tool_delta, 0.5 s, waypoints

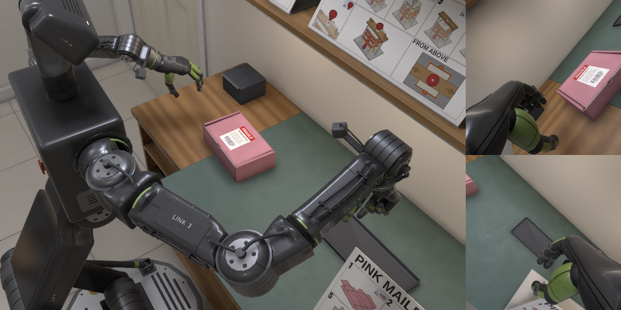R 242 791 599, -36 91 -19, 66 39 64, 30, tips 15 25 124, 24 69 125, 6 70 125, -10 40 66, -22 39 60. L -150 923 1181, 25 97 5, -95 26 -15, 59, tips 15 -10 124, 21 -84 126, 4 -83 126, -13 -84 122, -27 -86 109. Base. Camera 1893, -1 72 70, 100 1 0

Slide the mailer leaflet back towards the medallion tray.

R410488501504503515501t500500500i500500500m500500500r500500500l500500499 L500500500t500500500i500500500m500499500r500500500l500500500 B500500500
